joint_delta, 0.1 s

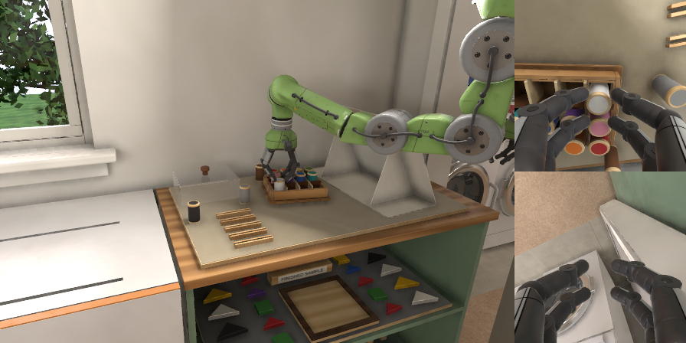R joints -9 37 32 29 158 101 54, 709 -53 81, 22 20 -96, -27 95 14, 24, tips 18 -20 147, 18 20 147, -18 20 147, -18 -20 147. L joints 70 2 70 37 133 134 -3, 263 653 96, 6 3 -100, -43 90 0, 23, tips 19 19 146, 18 -21 147, -18 -19 147, -18 17 146. Torso joints 665. Base. Camera -746 435 494, 90 26 -35, 28 -96 1

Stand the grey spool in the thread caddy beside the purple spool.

R499500500500500500501499t500500499i500500500m500500500r500500500 L513550482468486511503499t500501500i500501500r500502500 B500500500
